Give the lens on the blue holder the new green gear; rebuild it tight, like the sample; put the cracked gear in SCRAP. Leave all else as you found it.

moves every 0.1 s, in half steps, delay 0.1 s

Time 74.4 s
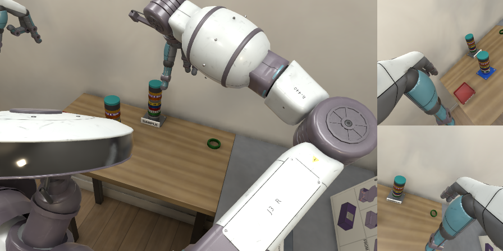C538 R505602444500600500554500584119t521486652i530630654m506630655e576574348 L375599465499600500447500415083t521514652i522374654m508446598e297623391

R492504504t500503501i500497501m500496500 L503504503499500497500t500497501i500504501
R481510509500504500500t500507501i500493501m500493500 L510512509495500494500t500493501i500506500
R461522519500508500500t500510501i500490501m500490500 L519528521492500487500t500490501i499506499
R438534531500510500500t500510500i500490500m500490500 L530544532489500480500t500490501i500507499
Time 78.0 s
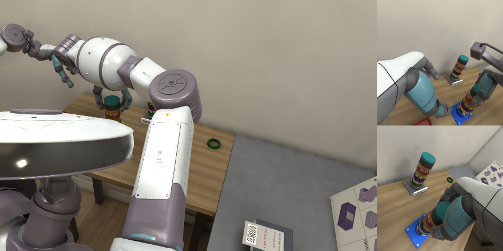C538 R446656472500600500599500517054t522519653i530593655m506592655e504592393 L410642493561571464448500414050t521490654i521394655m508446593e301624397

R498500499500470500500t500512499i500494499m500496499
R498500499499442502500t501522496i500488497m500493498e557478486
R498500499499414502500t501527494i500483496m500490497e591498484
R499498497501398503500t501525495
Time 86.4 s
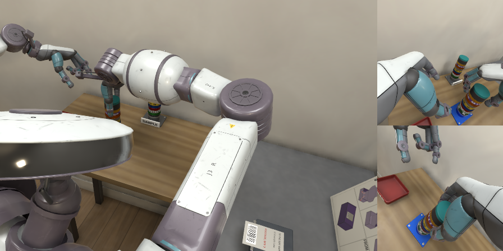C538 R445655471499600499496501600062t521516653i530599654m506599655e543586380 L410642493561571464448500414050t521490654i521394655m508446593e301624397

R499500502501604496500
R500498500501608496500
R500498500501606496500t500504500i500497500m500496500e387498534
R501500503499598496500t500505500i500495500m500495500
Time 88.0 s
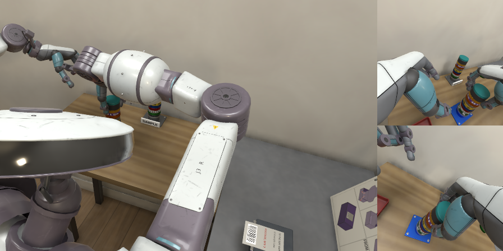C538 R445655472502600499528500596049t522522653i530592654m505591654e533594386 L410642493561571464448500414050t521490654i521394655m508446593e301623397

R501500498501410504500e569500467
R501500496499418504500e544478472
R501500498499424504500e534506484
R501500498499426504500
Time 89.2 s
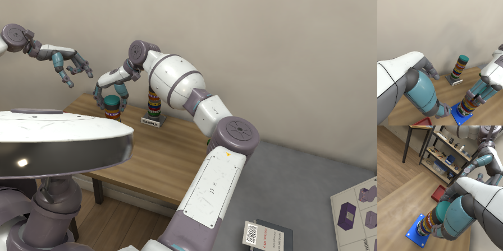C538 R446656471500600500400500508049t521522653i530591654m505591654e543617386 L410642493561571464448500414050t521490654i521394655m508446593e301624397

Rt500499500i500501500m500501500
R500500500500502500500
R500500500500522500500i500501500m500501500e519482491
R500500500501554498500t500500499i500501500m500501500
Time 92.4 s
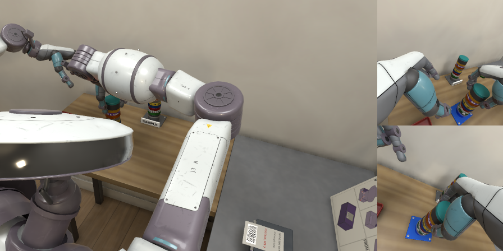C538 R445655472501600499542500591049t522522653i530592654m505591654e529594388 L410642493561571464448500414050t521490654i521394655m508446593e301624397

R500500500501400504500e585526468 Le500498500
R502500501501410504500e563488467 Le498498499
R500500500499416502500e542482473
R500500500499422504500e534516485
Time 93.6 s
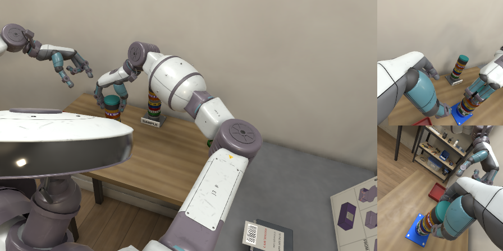C538 R446655471500600500401500516049t522522653i530592655m505591654e544619385 L410642493561571464448500414050t521490654i521394655m508446593e301624397

R497498501500474500500t501500500i499500500m500499500e474474511
R498498499498496499500t500500501i499501500m500501500
R500498500498508499500t499500500i500501500e503480499
R500500500499532497500i500501500m500502500e531468482
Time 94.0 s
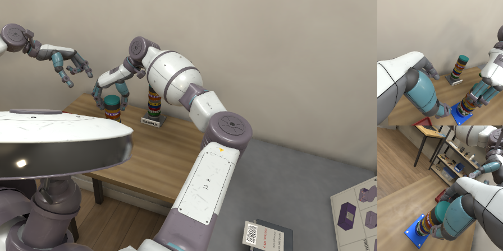C538 R446655471500600500400500498053t522519654i529593655m505592654e538615388 L410642493561571464448500414050t521490654i521394655m508446593e301624397

R500500500501560498500t500499499i500503500m500503500
R501500498500574500500t500496499i500506500m500506500
R499500497501574503500
R498500499501572503500t500498500i500503500m500504500
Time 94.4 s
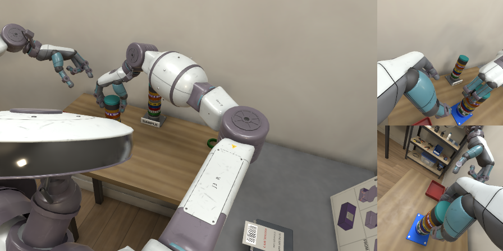C538 R446655471501600499409501540060t522517653i530598655m505597654e546607383 L410642493561571464448500414050t521490654i521394655m508446593e301624397

R497500501502572501500
R499500502500570500500t500501500
R500500500502568501500e474406483
R500500500503568499500e474434490
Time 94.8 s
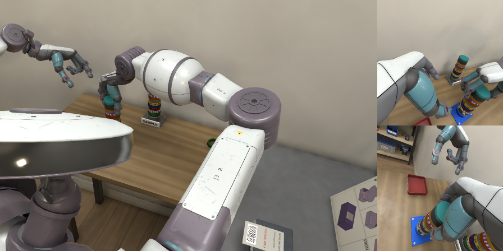C538 R445655472500600499441501581063t522516653i530600655m505599654e548590378 L410642493561571464448500414050t521490654i521394655m508446593e301624397

R500500500501572498500e477484506
R499502502500576500500e479526521
R501502504503582499500e471552533
R501500503501592498500e446544540
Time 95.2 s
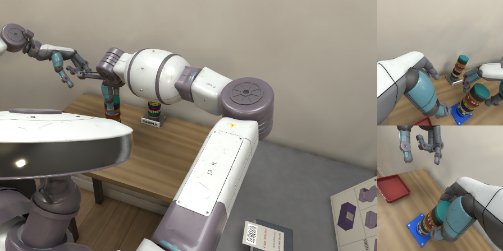C538 R446655472499600499492501600063t522516653i530600655m505599654e543585379 L410642493561571464448500414050t521490654i521394655m508446593e301624397

R497500501501602498500
R497500501501608496500e391484535
R497498501499608496500t500503500i500497500m500498500
R500498500499600496500t500505500i500495500m500495500e390504531
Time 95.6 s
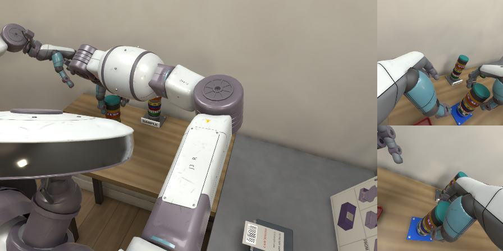C538 R446655472498600500563501578063t522516653i530599655m505599654e528589387 L410642493561571464448500414050t521490654i521394655m508446593e301624397

R502500501499582496500t500505500i500495500
R502500501499546496500t500504500i500495500m500495500
Rt500499500i500495500m500495500
R501500498i500494500m501500500
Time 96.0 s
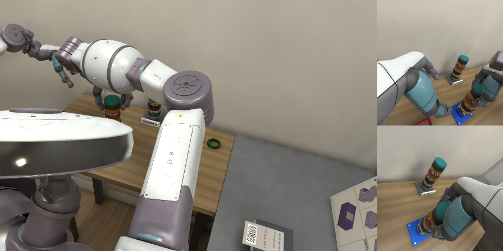C538 R446655472499600500592501540053t522520653i530593655m505594654e512591391 L410642493561571464448500414050t521490654i521394655m508446593e301624397

Rt500506500i500496500m500499500
R498500499500488500500t501518498i500491498m500496499e508490496
R498500499500456500500t501527495i500485496m500492498
R499500497500422500500i500484496e584514486
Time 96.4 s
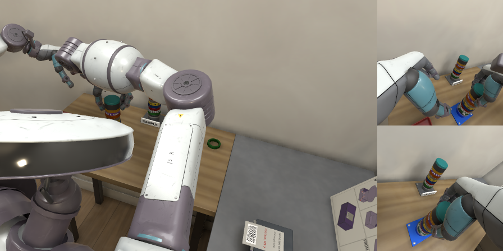C538 R446655472500600500588500547050t521522653i530592655m505593654e512590391 L410642493561571464448500414050t521490654i521394655m508446593e301624397

R501500498499402502500t502526495i499482496m501490498
R501500498499394502500
R499500496501392503500e608528469
R499500496501396504500
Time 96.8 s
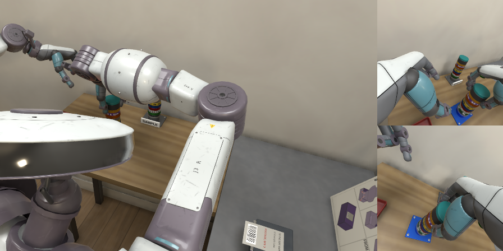C538 R445655472501600499534500594049t522523653i530592654m506592654e531593387 L410642493561571464448500414050t521490654i521394655m508446593e301624397

R501500496499406504500e577514467
R501500496499416504500e552478468
R499500497499422502500e539490476
R501500496499426504500
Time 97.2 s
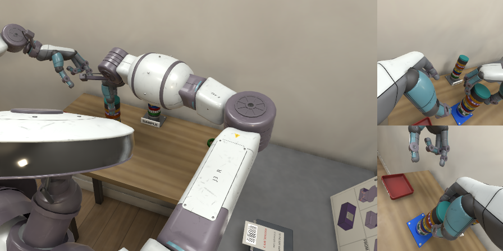C538 R445655471501600500467500594049t522523653i530592655m506592655e546594380 L410642493561571464448500414050t521490654i521394655m508446593e301624397

R503500497499428504500
R503500499499428504500e510570509
R501500498497428501500
R501500498497426501500
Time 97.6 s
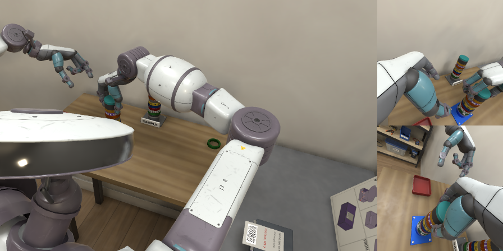C538 R445655471501600501423500564049t521523653i530592655m506593655e551605380 L410642493561571464448500414050t521490654i521394655m508446593e301624397

R503500499497424501500e460562527
R503500499497420501500e445540529
R501500498500424500500t502518497i500487498m500493498e439504529
R501500498500452500500t501505500i500496500m500498500e459482519
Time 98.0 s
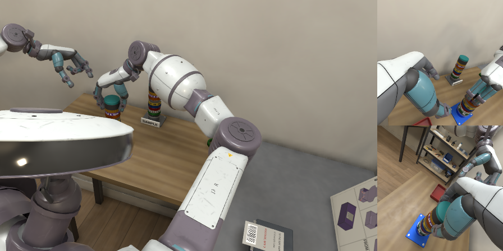C538 R446655471500600500401500511049t521523653i530591655m506592655e544617386 L410642493561571464448500414050t521490654i521394655m508446593e301624397

Rt500499500i500501500m500501500
R501500498498500499500
R500500500498514499500i500501500m500501500e513484492
R497500501501546498500t501500500i500501500m500501500
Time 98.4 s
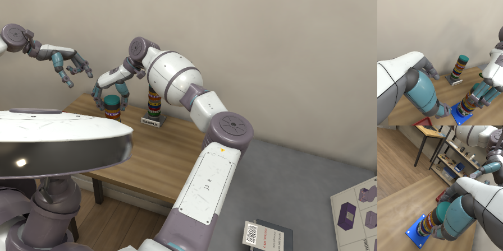C538 R446655470500600500400500499053t521520653i530593655m505594655e539615388 L410642493561571464448500414050t521490654i521394655m508446593e301624397

R497500501501572498500t500498500i500503500m500504500
R499498497502578501500t501495500i500507500m500506500e552440466
R500498500501574503500e537422468
R499500502501572503500t501498500i500503500m501502500
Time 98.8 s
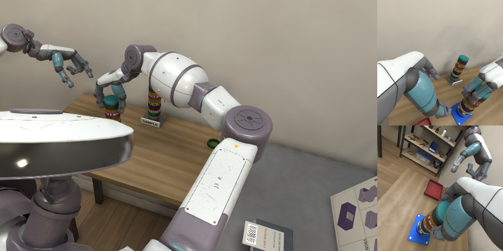C538 R446655471501600499412501547062t521517653i530598655m505599655e547606382 L410642493561571464448500414050t521490654i521394655m508446593e301624397

R497500501502570501500t500501500
R500502500502568501500e480396477
R499500502502568501500e469412484
R500500500501570498500e471460499
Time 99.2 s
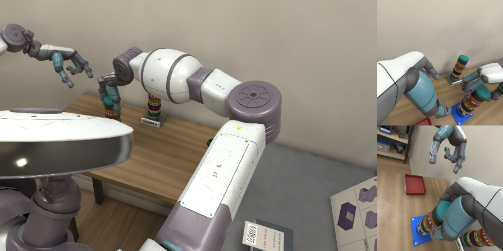C538 R445655471500600499446501584063t521516653i530600655m506600655e547585377 L410642493561571464448500414050t521490654i521394655m508446593e301624397

R499500502501574498500e476508516
R501500504503576499500e477538526
R501500504503586499500e461550536
R499500502501598498500
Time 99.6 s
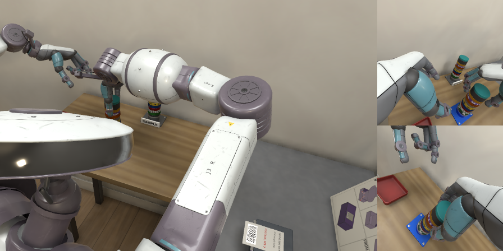C538 R446655471499600499499501600063t521517653i530600655m506600655e542584379 L410642493561571464448500414050t521490654i521394655m508446593e301624397

R497498501501604496500e404504539
R497496501501606496500m500499500e399520542
R499502502499602496500t500504500i500496500m500496500
R503502503499594496500t500505500i500495500m500494500
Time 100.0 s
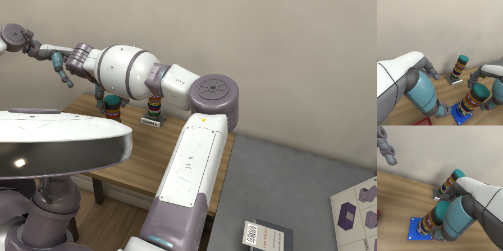C538 R446655472498600500569501572062t521517653i530600655m506599655e526590387 L410642493561571464448500414050t521490654i521394655m508446593e301624397

R502502501499566496500t500505500i500495500m500494500
R499500497499530496500t500499500i500494500m500494500
Rt500499500i500494500m500494500
Rt500501500i500499500m500499500
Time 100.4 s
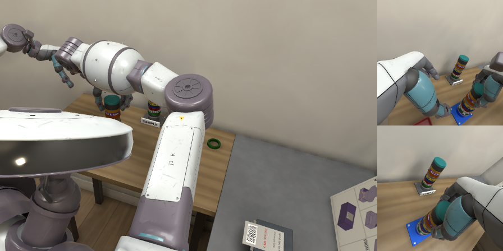C538 R446655472500600500592500540053t521519653i530593655m506593655e512593392 L410642493561571464448500414050t521490654i521394655m508446593e301624397

Rt501512498i500493498m500497498
R498500499500476500500t501522496i500488497m500494497
R498498499500440500500t502526495i499483496m500492497e560484483
R500498500499412502500m500491498
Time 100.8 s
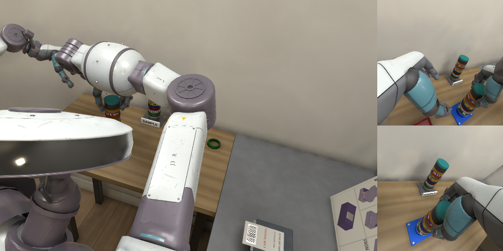C538 R446655472500600500586500552049t521522653i530592654m506592654e514593392 L410642493561571464448500414050t521490654i521394655m508446593e301624397

R500498500499398502500t503525495i499482496m500490497e606500470
R501498498499392502500t502525495m500490498e611510466
R501498498501392503500
R501496498501400504500e592524466
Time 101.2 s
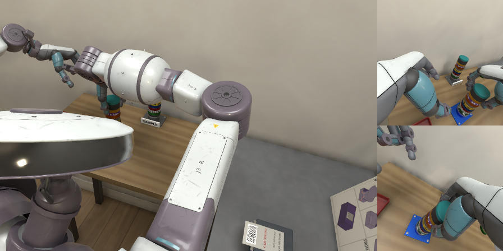C538 R446655472502600499526500597049t522522653i529592654m505591654e533592386 L410642493561571464448500414050t521490654i521394655m508446593e301624397

R501496498499410504500e568508469
R501498498499416504500e546492474
R501496498499422504500e534508484
R501496498499426504500
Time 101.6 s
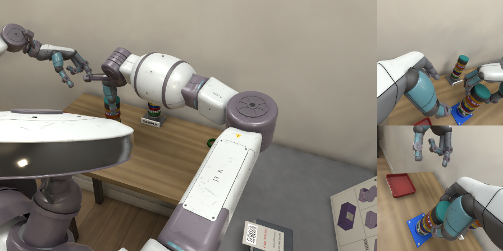C538 R446655472502600500460501592049t522522653i529592654m505591655e547594380 L410642493561571464448500414050t521490654i521394655m508446593e301624397

R502496501499428504500e514566509
R500496500499428504500
R501496498499428502500
R501496498497428501500
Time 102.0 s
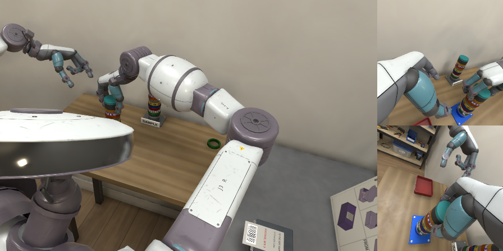C538 R446655471500600501419500558049t522522653i529592654m505591655e551606381 L410642493561571464448500414050t521490654i521394655m508446593e301624397

R500496500497424501500e448552532
R500496500498418499500t500524495i500483497e433520534
R501496498500436500500t500512498i500492499m501496499e444488526
R500494500500468500500t500499500i499500500m500500501e472476510
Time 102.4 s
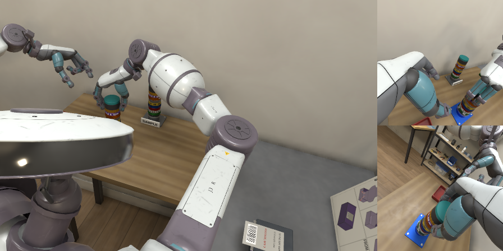C538 R446655471500600500400500505049t521522653i530592654m505590655e541617387 L410642493561571464448500414050t521490654i521394655m508446593e301624397

Ri500501500m500501500
R501496498498504499500i500501500
R500500500498530499500t500501500i500501500m500501499e524482489
R500502500501562498500t500499500i500501500m500502500
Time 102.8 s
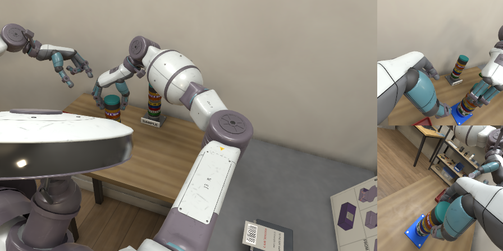C538 R446655471500600500400500501053t521519653i529594655m505592655e538614388 L410642493561571464448500414050t521490654i521394655m508446593e301624397

R501498498501578498500t500496500i500505500m500506500e560438462
R499496497502576501500t500495500i500506500m500507500
R498498499502574501500t500497500i500504500e527414467
R499502502502572501500t500501500m501502500
